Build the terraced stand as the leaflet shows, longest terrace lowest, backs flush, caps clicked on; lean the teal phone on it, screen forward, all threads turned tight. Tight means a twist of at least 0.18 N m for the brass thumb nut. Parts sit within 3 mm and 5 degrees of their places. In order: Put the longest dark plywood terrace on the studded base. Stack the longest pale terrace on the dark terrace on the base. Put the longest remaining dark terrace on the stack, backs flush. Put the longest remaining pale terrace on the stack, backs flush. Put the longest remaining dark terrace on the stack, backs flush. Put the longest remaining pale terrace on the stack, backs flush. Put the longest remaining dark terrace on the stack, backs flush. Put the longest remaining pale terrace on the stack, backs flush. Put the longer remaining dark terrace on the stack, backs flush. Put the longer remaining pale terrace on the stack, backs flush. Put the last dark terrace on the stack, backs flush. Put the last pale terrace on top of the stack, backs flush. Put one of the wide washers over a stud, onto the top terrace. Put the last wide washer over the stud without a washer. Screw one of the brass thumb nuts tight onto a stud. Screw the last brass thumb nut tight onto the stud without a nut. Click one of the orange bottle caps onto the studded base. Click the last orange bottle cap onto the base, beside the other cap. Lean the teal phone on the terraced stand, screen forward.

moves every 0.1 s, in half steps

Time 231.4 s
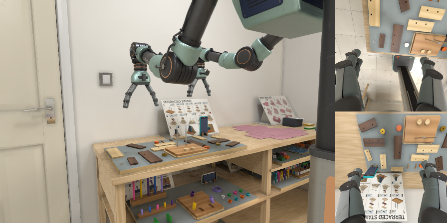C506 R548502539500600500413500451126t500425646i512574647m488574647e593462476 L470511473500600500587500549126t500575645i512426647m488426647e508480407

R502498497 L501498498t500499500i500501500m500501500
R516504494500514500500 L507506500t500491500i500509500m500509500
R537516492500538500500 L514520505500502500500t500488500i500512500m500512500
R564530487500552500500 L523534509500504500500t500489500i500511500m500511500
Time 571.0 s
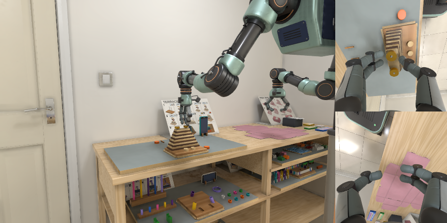C506 R672532555500600500424500566035t500474630i512526631m488525631e696499483 L524539507499600501526501403033t500525645i512476646m488476646e549488431

L501514498
L504514497
L504510497
L503504499
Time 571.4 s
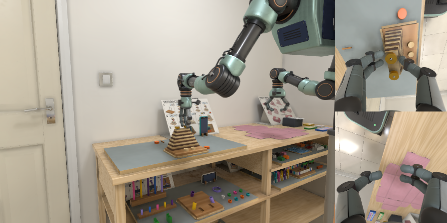C506 R672532555500600500424500566035t500474630i512526631m488525631e696499483 L524542507499600501526501403033t500525645i512476646m488476646e550489432

hold
hold
L501498498t500496500i500504500m500504500
hold
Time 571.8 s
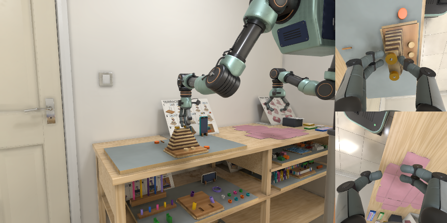C506 R672532555500600500424500566035t500474630i512526631m488525631e696499483 L524542507499600501526501403029t500523645i512477646m488477646e550489432

Lt500499500i500501500m500501500
L503498499t500493498i500504499m500505499
Lt500486495i500510497m500510497
Lt500482493i500513496m500514496
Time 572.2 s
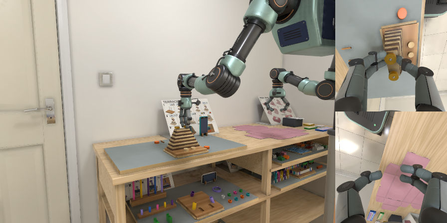C506 R672532555500600500424500566035t500474630i512526631m488525631e696499483 L524542507499600500526501403019t500518644i512483645m488483645e550489432

Lt500486494i500509497m500510497
Lt500477489i500515494m500516494
Lt500474487i500518493m500518493
Lt500473486i500519492m500519492
Li500520492
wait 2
L502496501500512500500
L502496501500524500500
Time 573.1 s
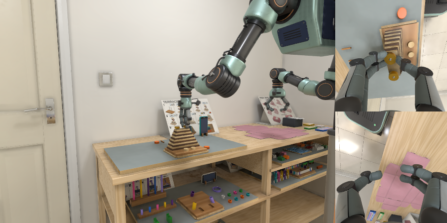C506 R672532555500600500424500566035t500474630i512526631m488525631e696499483 L524542507499600500523500403016t500517644i512483645m488484645e550489432

L502496501500530500500
L502496501500528500500
L502496501500518500500
hold
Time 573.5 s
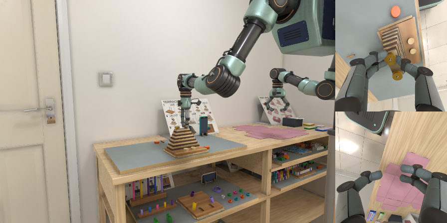C506 R672532555500600500424500566035t500474630i512526631m488525631e696499483 L524542507500600500506500400016t500517644i512484645m488484645e550489432

hold
L502496501500510500500
L502496501500520500500
L503496499502526501500
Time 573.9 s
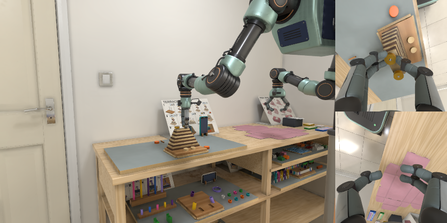C506 R672532555500600500424500566035t500474630i512526631m488525631e696499483 L524542507500600500499500400016t500517644i512484645m488484645e550489432

L503496499502524501500
L503496499500514500500
hold
hold
